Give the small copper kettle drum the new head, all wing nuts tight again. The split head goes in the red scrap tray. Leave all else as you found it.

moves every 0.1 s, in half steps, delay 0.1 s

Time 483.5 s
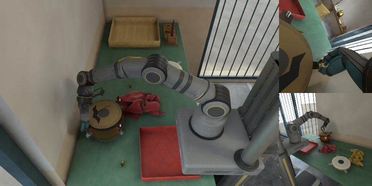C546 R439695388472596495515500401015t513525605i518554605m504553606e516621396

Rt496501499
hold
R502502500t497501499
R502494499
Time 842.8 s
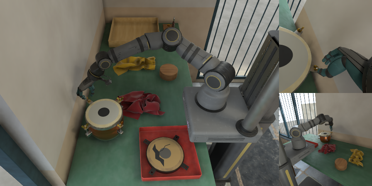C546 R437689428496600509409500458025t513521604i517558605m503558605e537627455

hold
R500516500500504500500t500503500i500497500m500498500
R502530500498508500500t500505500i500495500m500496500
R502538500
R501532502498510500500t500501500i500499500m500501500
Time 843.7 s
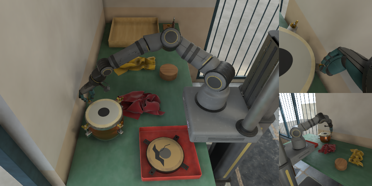C546 R437696428500600503401500489009t513529603i517549604m503553604e535623450

R498498501487562501500t500496501i500503501m500500501
R497496503489552502500t501493502i501508503
R497498503496532501500t504493502i501510503
R500500502498516500500t504495501i501505501
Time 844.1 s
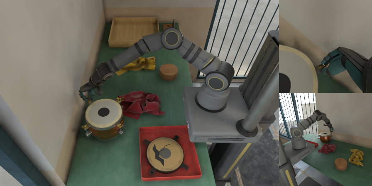C546 R437695428499600497402500521016t511525604i518552605m504554606e534619443

Rt504498501i500501500
Ri500499500
Rt503501501
Rt503503500
Rm500498500
Rt503504499m500498499
Rt503504499
Rt502505499m499497499
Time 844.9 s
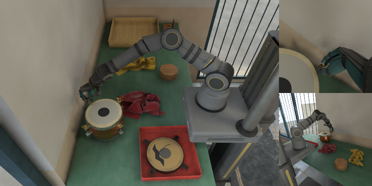C546 R437695428499600497403500523018t512523605i518553606m503554606e534619442

Rt502505499
Rt502506498
Rt503506498
Rt503506498m500496499
R499500504500506500500t503507498
R499500504498518501500m500496498
R499500504496524501500t503508498
Rm499496498
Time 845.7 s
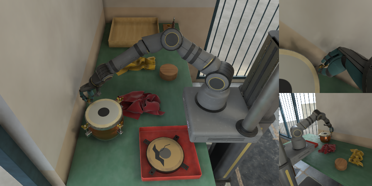C546 R437696428499600496404500528018t512523604i518553606m504554605e534619442

Rm499495499
Rt506510499
hold
Rt507511498m500494498
hold
Rt508512497
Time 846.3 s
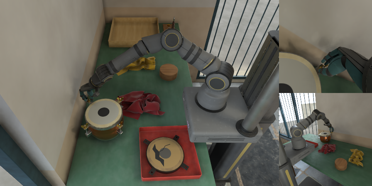C546 R437695428498600495405500533017t511524605i518553606m504554606e534618440

hold
R500500502t508512497
Rt509513497m500493498
Rt509513496m500493497
R500500502t509514496
Rt509514496
Rm499492497
Rt510514496
R500500502502486499500t510509496i500506499m499498497
R500500500507460497500t510502497i500511500m499505498
R502500500511442498500t510494498i500516500m499513498
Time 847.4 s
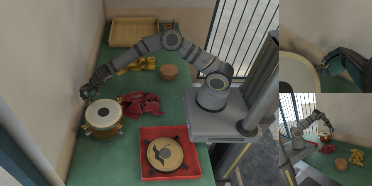C546 R437696428500600497403500524020t513524604i518557605m503555604e534619442

R500496498510440500500t509485499i500518500m499521499
R501490496508454500500t506476500i500519500m500524500
R500480498506470499500t497473501i500519499m501521501
R500472500504480499500t492478500i500515499m501516501
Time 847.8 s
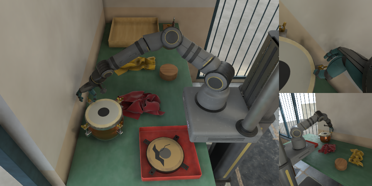C546 R437694428500600503400500494065t522502604i518580606m503581604e535621448

R502464500504480501500m501509501e509504521
R506454499502484500500t495495499
R511440498
R537436490
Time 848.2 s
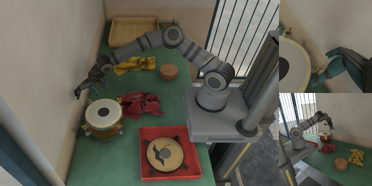C546 R438687428499600504401500484081t514490603i518589604m504590605e538620451

R574442481498498500500t499500500
R609452474
R624458470496500499500e596408502
R629462467e603414491
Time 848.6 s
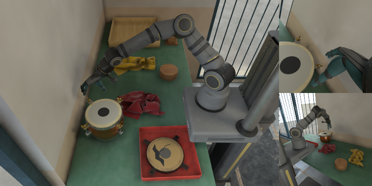C546 R454677424498600504401499483081t513490603i518589604m504590605e551606452

R629462467497502497500
R629462467497500497500
R627462466
R620468469497500497500e612462479
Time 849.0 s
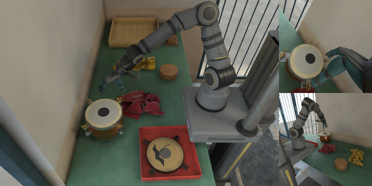C546 R476670418498600502401498484081t513490603i518589604m504590605e571592447

R607472472497500495500e601482499
R587476479
R565480487
R541486491
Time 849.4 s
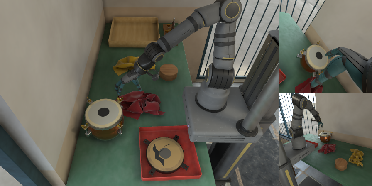C546 R492666414499600501401500484081t513490603i518589604m504590605e584590446

R519492496498500500500
hold
hold
hold
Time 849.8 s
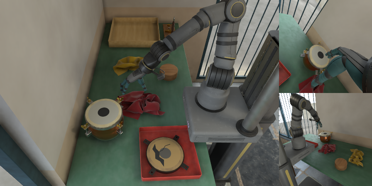C546 R496665413500600500401500484081t513490603i518589604m504590605e589591448

hold
hold
hold
hold
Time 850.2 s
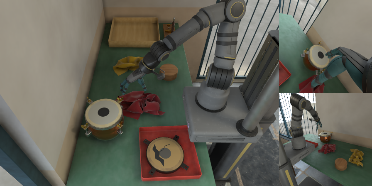C546 R496665413500600500401500484081t513490603i518589604m504590605e589591449

hold
hold
hold
hold
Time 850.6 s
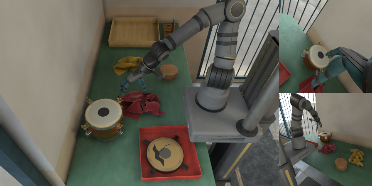C546 R496665413500600500401500484081t513490603i518589604m504590605e589591449

done
